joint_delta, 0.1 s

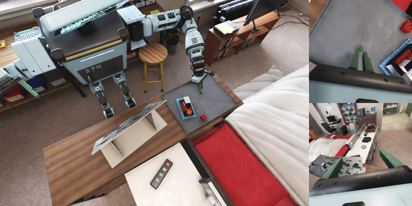R joints 57 79 20 141 -90 72 33, 387 -299 490, 86 39 -34, 42 -91 2, 110. L joints 112 93 -113 109 -116 51 48, 422 553 58, 38 13 -92, 34 -94 0, 13. Torso joints 443. Base. Camera 775 -24 896, -42 24 -87, 48 88 1

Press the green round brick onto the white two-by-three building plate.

R500500499500499499500500 L494490496490495491511519 B500500500
